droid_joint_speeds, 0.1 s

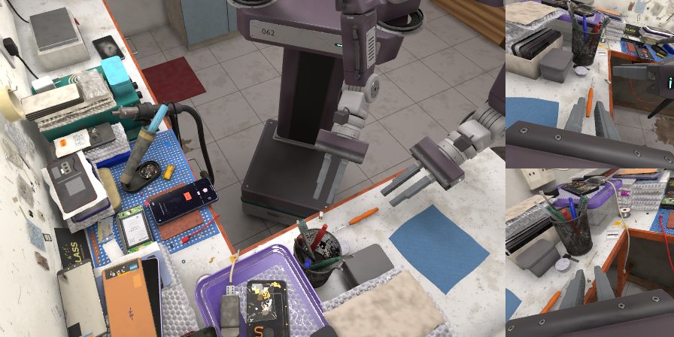R joints -55 68 90 77 -47 155, 502 123 62, 81 -8 -58, -10 -100 0, 19. L joints 43 64 108 84 55 11, 458 270 64, 57 -59 -57, -72 -69 0, 20. Torso joints 654. Camera 931 88 757, -54 -17 -82, -30 96 0

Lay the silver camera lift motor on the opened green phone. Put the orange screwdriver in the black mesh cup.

[-0.02, 0.01, -0.03, 0.03, 0.00, -0.03, 0.82, 0.03, 0.03, -0.06, -0.05, 0.01, 0.04, 0.82, 0.000]
